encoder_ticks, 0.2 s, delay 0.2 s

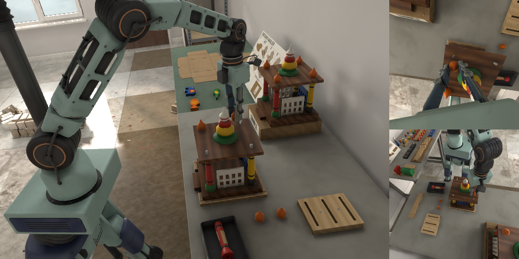R joints -12 36 34 86 -22 64 -166, 479 312 236, 1 0 -100, 59 -81 0, 27. Torso joints 404. Base. Camera 471 -565 765, -13 82 -55, 99 9 -10
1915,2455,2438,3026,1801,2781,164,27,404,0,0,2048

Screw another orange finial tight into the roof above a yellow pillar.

1900,2498,2429,2970,1787,2803,153,17,405,0,0,2048
